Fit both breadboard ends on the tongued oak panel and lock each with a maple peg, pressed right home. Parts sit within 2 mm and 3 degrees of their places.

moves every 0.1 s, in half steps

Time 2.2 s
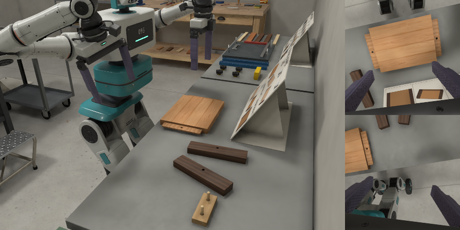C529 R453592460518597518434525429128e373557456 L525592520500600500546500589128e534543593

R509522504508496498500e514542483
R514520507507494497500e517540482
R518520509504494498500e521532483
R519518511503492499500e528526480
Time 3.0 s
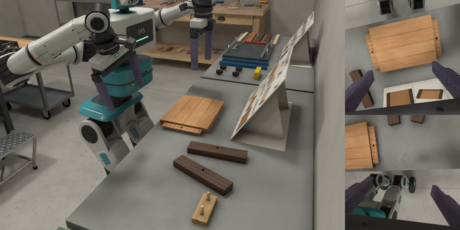C529 R461599463515596525443529423128e384570449 L526592520500600500546499589128e534543592

R519506508495490504500e537506484
R517502507492490504500e532492488 Le500498500
R517500504489490505500e528482490 Le498500499
R518496502488490504500e532478492
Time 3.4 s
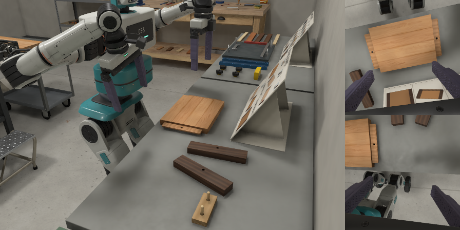C529 R465600465511597522448524418128e390569446 L526592520500600501546499589128e534543593

R514494500487492506500e532478492
R511492498488494507500e525476495
R508494496489494505500e521476497
R506492494489496505500e518478498
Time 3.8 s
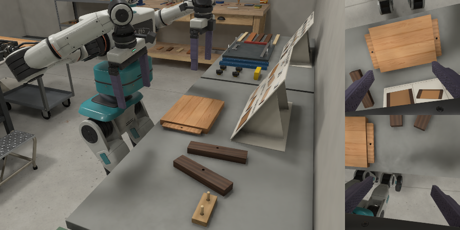C529 R467599464505599512453513413128e397563444 L526592520500600500546499589128e534543593

R503494495489496505500e513480499
R504494493491496503500
R502494494491498503500
R502494494492500504500e507484500
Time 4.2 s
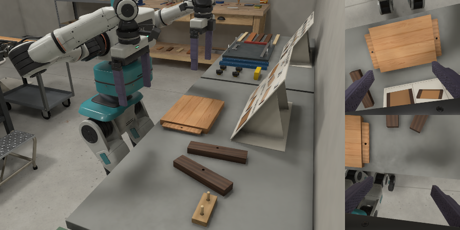C529 R468597463502600505454505411128e399561444 L525592520500600500546499589128e534543593

R502494494493500503500
R501494496494498501500
R499496497e499492502
R499498497497500501500e501490503
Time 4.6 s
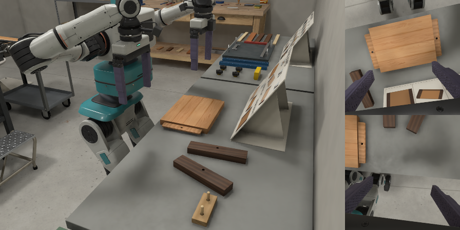C529 R468596462500600501455501411128e400558445 L525592520500600500546499589128e534543593

hold
hold
hold
B502500495
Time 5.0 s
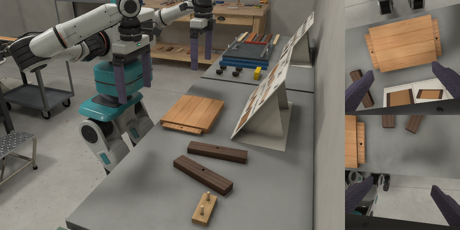C529 R468596462500600500454500411128e400557445 L526592520500600500546499589128e534543593

B505500482
B509500466
L499500497 B514499452
R498500499 B517499441
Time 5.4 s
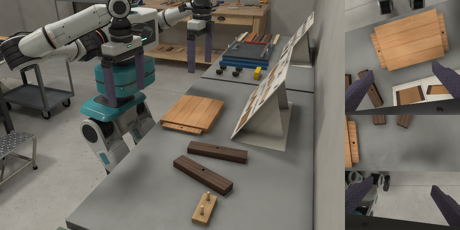C529 R460596457500600500446500416128e391557446 L523592510500600500554500584128e538543581

R498500499 L499502497 B519499434
B520499432
L498500499 B519499434
B517499439
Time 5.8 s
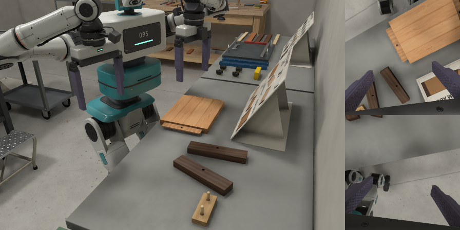C529 R442596449500600500430501428128e372557453 L514592488500600501570499571128e543543555

B514499449
B511499462
L502500501 B507500477
R502500501 L503500502
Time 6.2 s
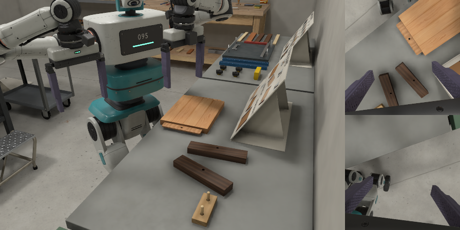C529 R430596446501600500422501437128e361557459 L507592476501600501578499562128e544543538

hold
R502500501
hold
L500500500
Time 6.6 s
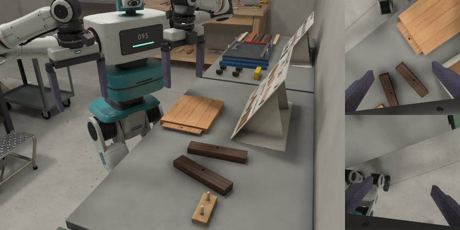C529 R430596446500600500422500437128e362557459 L507592476500600500578499562128e544543539

hold
hold
hold
L505508496500496500460
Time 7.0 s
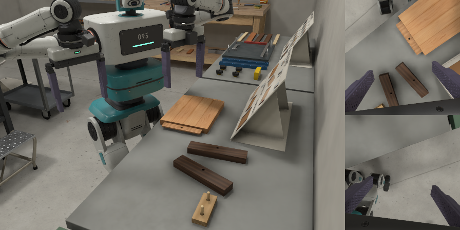C529 R430596446500600500422500437128e362557459 L507592476500600500578499562128e544543539

L511520491500492500460
L522538481500486500460
L530554472500480500464
L539566466500474500500
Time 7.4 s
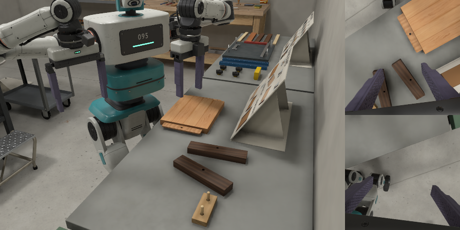C529 R430596446500600500422500437128e362557459 L512602472500600501570499572080e545547538

L543572464500472500500
L544576462500472500500
L543576461498472499500
L544576459498470499500
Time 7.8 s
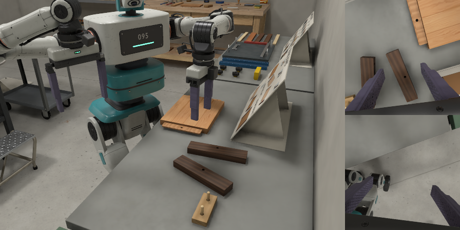C529 R430596446500600500422500437128e362557459 L522618463500600501552499585080e545556535

L544576462497470501500
L539570466497474501500
L534558470498478499500
L524540478498484499500
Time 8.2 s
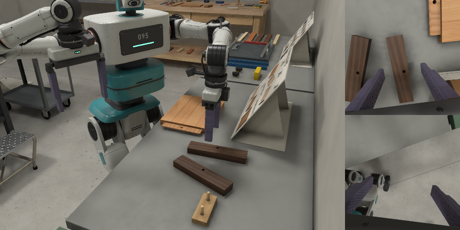C529 R430596446500600500422500437128e362557459 L530633456500600501535500594080e543564531

L514524486498490499500
L509512494
hold
hold
hold
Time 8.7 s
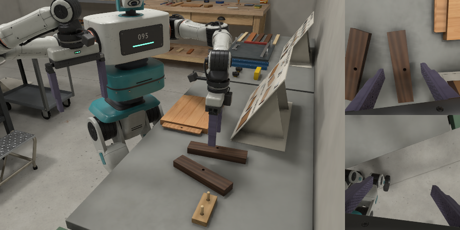C529 R430596446500600500422500437128e362557459 L532635455500600500532500595080e541566530

L497508498
L494520498500502500500
L492534497
L492542497500504500500
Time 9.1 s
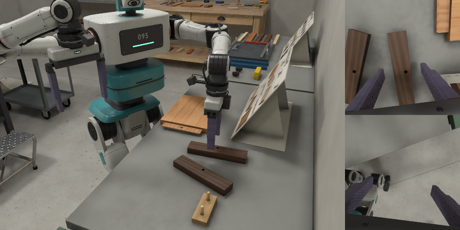C529 R430596446500600500422500437128e362557459 L531639455500600500533500594080e541569529

L494544498
L500540500
L500530500
L500522500
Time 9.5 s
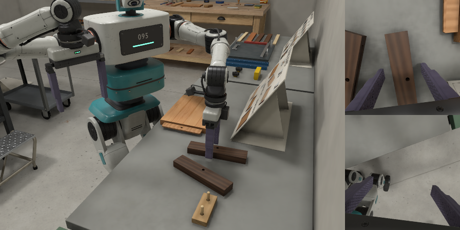C529 R430596446500600500422500437128e362557459 L530647455500600500535500594080e540573529

L500512500
hold
L500500500
L500500500500500500460
L500500500500500500460
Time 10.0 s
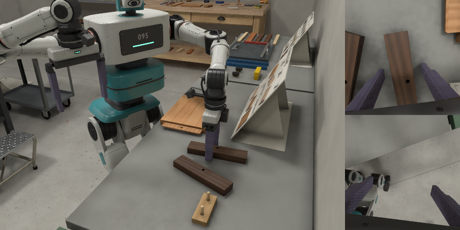C529 R430596446500600500422500437128e362557459 L530649455500600500535500594080e540574529

L500500500500500500460
hold
L500500500500500500460
L500500500500500500460
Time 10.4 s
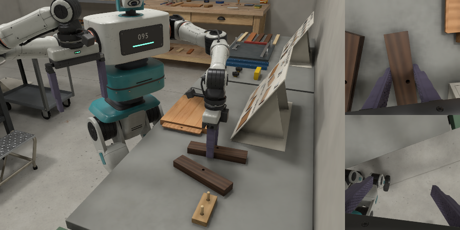C529 R430596446500600500422500437128e362557459 L530649455500600500535500594045e540574529

L500500500500500500490
L500500500500500500490
L500500500500500500490
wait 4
R498504496500502500460 L500486500
R497510491500504500460 L500472500500498500500
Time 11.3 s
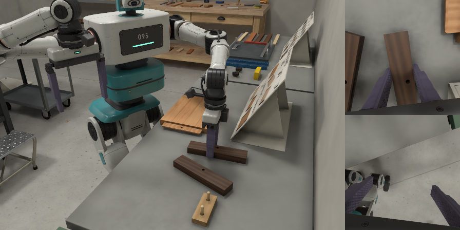C529 R430597446500600500422500438128e361558459 L530648455500600500535500594044e540573529

R495520482500508500460 L497452505500486500500
R492530476500510500500 L494442513500472500500
R491540467500514500500 L492454519500456500500
R488548461500518500500 L491476525502442501500
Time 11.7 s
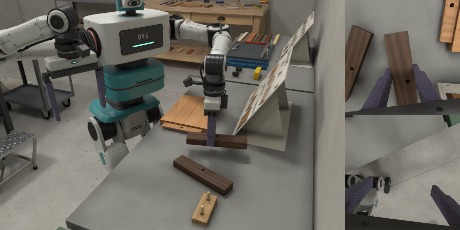C529 R429603441500600501417501444128e360560459 L529638457501600499515501599044e543567531

R487552455500520500500 L487492527502436501500
R485552454497520501500 L486498529502434501500
R485552454497520501464 L487500530500432500500
R485554454498520499500 L489500531500430500500e523486520
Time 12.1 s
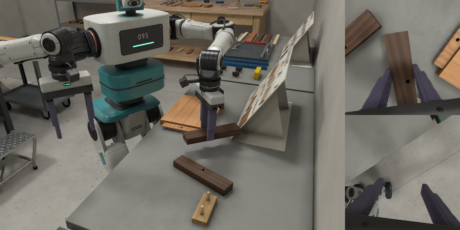C529 R426614431500600501409500458080e359564460 L526637463501600500465501594044e549565535

R486554452500520500500 L491500535502430501500e523484523
R486552452499520502500 L492500541502432501500
R487552455497518501500 L495500547502432501500
R489550459498518499500 L498500554500432500500
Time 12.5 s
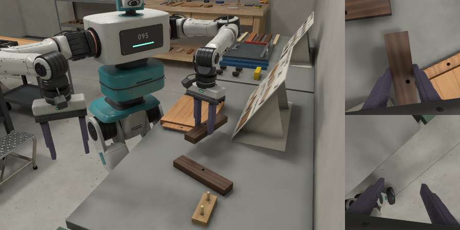C529 R423626420500600501404500471080e359566459 L525637472500600500423500564044e554562541

R488542463498516499500 L499500559500432500500
R491532470497512501500 L503500564502432501500
R494520479497508501500 L507500572502432501500
R497512491500506500500 L509502580502430501500
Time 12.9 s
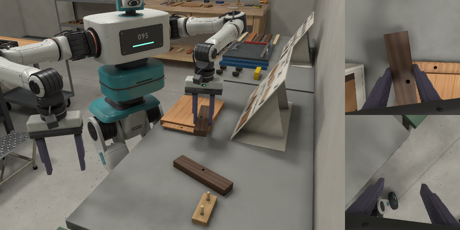C529 R421634414500600500402500481080e360567458 L525637486501600499401501517044e563560551

R498506496 L512502587502430501500
L514500591502432501500
R500500500 L515500587502440501500e529486568
L512502575502448501500e522486560
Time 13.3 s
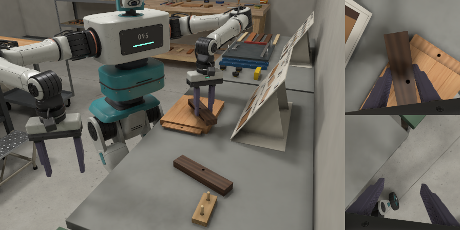C529 R421635413500600501402500482080e360567458 L528638506500600499405500467044e571557567

L508500553503462499500
L506500531503478499500
L503500514502490501500
hold
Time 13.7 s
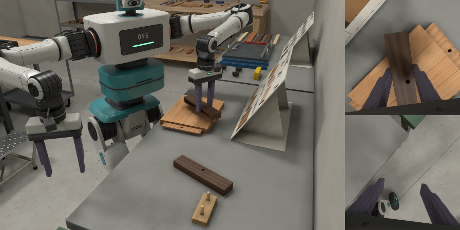C529 R421635413500600500402500482080e360567458 L529638514500600500414500449044e573556573

hold
hold
B500500503
B500500512
B500500525
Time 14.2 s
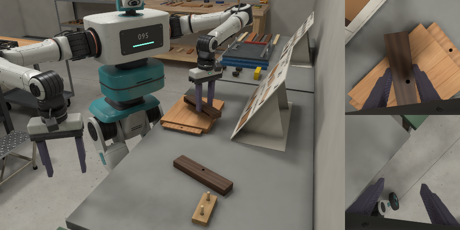C529 R423635413500600500402500481080e362567457 L530638515500600500415500448044e573556575

R503500499 L502500501 B500500538
R504500501 B500500549
B500500558
B500500565
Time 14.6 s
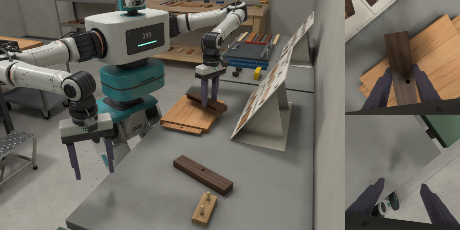C529 R446635411500600500406500467080e379567446 L537638528500600500423500436044e571557593

B500500571
L501500503 B500500574
R502500501 B500500575
R502500501498498499500 L500498500502498501500 B500500573
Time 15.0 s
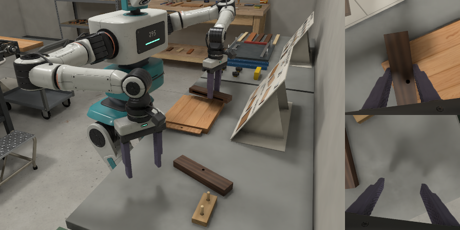C529 R481635415500600500415500447080e408567434 L543638549500600500439500421044e562557621

B500500568
R498500499 L500500500501500498500 B500500561
L500500500 B500500553
B500500543
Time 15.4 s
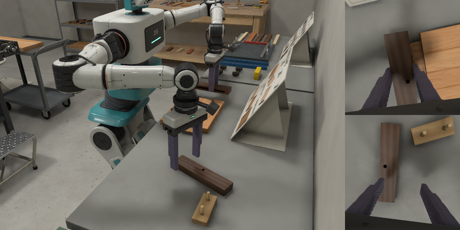C529 R509635425500600500428500431080e434567429 L545638568500600500456500410044e550556642

R498500499 B500500531
B500500519
R498500499500502500500 L499498497
R498500499
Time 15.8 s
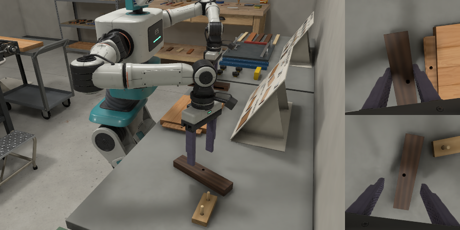C529 R518635429500600500432500427080e443567429 L545638574500600500462500408044e545556648

hold
L500500500
R500498500
hold
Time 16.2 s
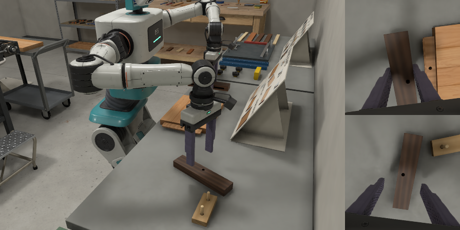C529 R517635429500600500432500427080e442567429 L545638574500600500462500408044e545556648

hold
R497510498
R492520497500502500500
R491534496500504500500
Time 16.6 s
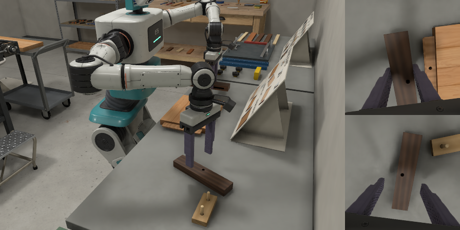C529 R517637429500600500431500427080e442568429 L545638574500600500462500408044e545556648

R492544494
R495544497500502500500
R498538499
R500532500
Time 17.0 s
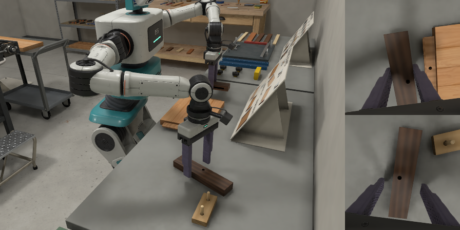C529 R516646428500600500430500429080e441570429 L545638574500600500462500408044e545556648

R500524500
R500512500
hold
R500500500
R500500500500500500460
R500500500500500500460
R500500500500500500460
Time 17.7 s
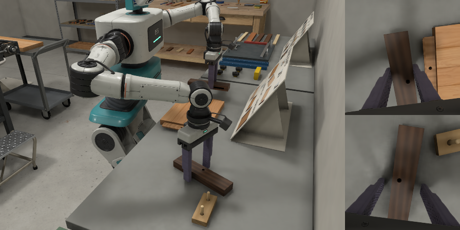C529 R516649428500600500430500429080e441570429 L545638574500600500462500408044e545556648

hold
hold
R500500500500500500460
R498500499500500500490
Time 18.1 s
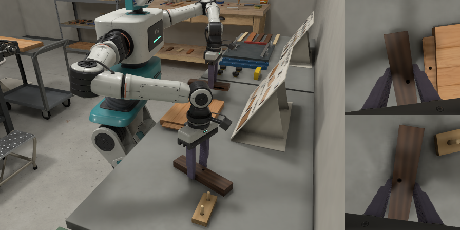C529 R516649428500600500430500429044e441570429 L545638574500600500462500408044e545556648

R500500500500500500490
R500500500500500500490
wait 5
R500488500
R499474502
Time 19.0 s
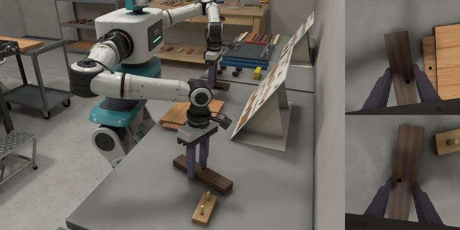C529 R516647428500600500430500429044e441570429 L545638574500600500462500408044e545556648

R497456512500498500500
R489446527500494500500
R478456550500490500500
R470472571500486500500
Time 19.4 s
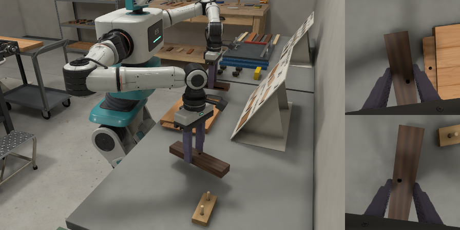C529 R512638436500600499434500425044e438569429 L545638574500600500462500408044e545556648

R466488583502484501500
R465498589502484501500
R462504593502484501500
R462502593502482501500
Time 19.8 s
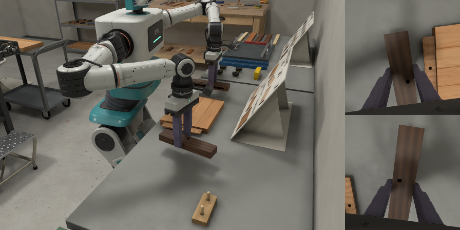C529 R504637456500600499444500417044e434570429 L545638574500600500462500408044e545556648

R462502593502482501500
R463502591502482501500
R466502583502484501500
R470502574502486501500e522488500
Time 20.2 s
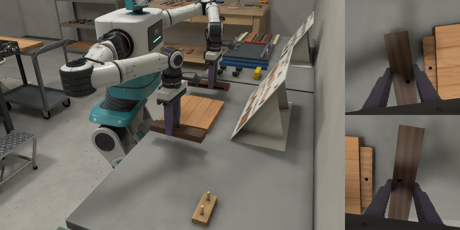C529 R496638474500600499455499411044e436570429 L545638574500600500462501408044e545556648

R479500553502490501500
R488500533502494501500
R494500516
hold
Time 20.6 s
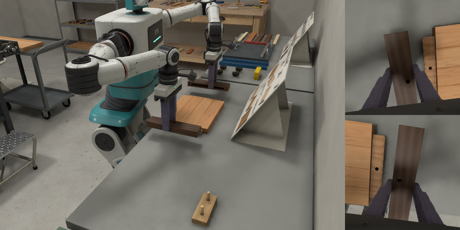C529 R494638480500600500458500409044e439568429 L545638574500600500462500408044e545556648

R500500500
R500500500
R500500500 L500500500
R505508503501498498500 L499508494
R507516507 L496516488500502500500
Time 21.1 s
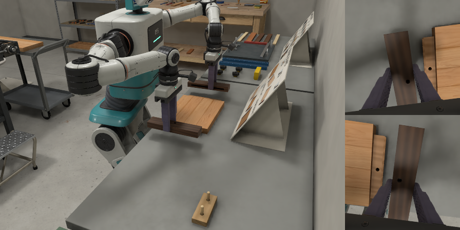C529 R494639481500600500459500409044e439568429 L545639573500600500461501408044e545557647

R509526508 L494526484500504500500
R511534509498498499500 L494534484500504500500
R507532507 L498534489
R503528502 L499530494499502502500
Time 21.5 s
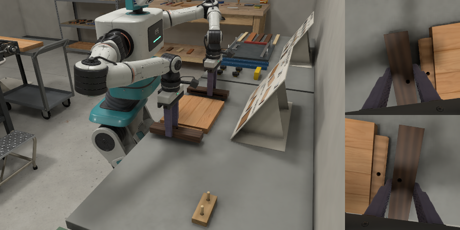C529 R496646483500600500460500408044e444569429 L544646570500600501459501409044e547560643

R500522500 L498524499
R500518500500500500515 L499518502498500499515
R500510500500500500510 L502510501499500497510
L500504500500500500500
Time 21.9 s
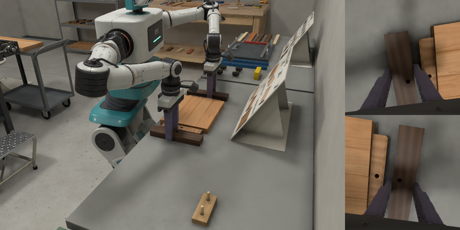C529 R496649483500600500460500408044e445570429 L544649570500600500459500409058e547562643

L500502500
hold
hold
hold
hold
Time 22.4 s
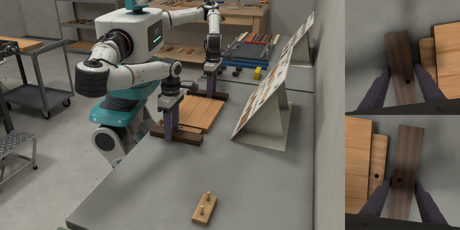C529 R496649483500600500460500408054e445570429 L544649570500600500459500409054e547562643

R503498499507500497500 L496496502493500503500
R507494497516500494500 L492492504486500507500
R512486493524500489500 L487488506476500511500
R517484492529500486500 L484484506470500513500
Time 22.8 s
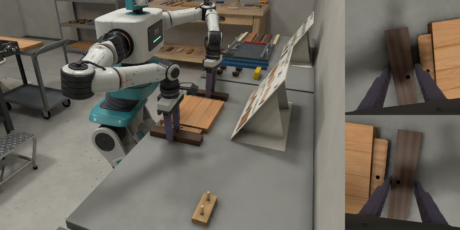C529 R498647482506599514461515409054e435571429 L542647571494599486459485410054e545564652

R515486496528500487500 L485486504472500513500
R512488501521500490500 L488490499479500510500
R512494511511500495500 L489494488489500505500
R511498519 L489498481
